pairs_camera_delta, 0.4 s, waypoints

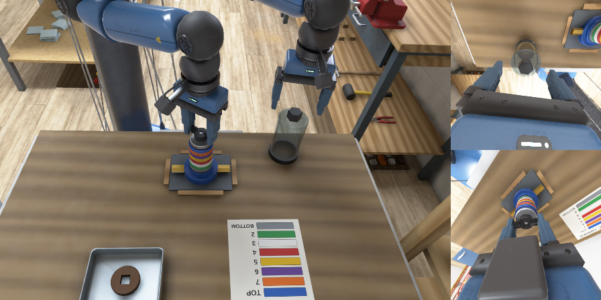R -52 -39 682, -6 64 76, 87 41 -28, 47. L 162 -102 719, -5 65 76, -99 -14 5, 92. Base. Camera 653, 6 -65 -76

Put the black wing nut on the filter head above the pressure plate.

R: position x=+0 y=+1 z=+1 rotation rx=-2.2 ry=+20.1 rz=+23.4 grip=+11 | L: position x=+0 y=+0 z=+0 rotation rx=-0.2 ry=-0.1 rz=+0.1 | base forward=-1 left=+0 turn_left=+0.0
